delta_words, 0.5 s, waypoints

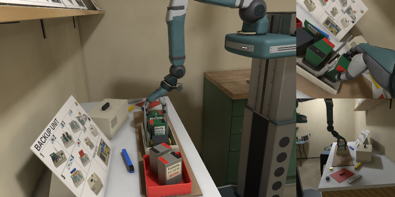R 11 476 1057, -1 100 -4, -99 -1 -10, 64, tips 15 7 125, 21 85 125, 4 86 125. Camera 587, -2 35 94, 100 5 0

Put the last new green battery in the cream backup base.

R down 1 near 1 tipaway 0 close 14t502535494i499476496m500487498
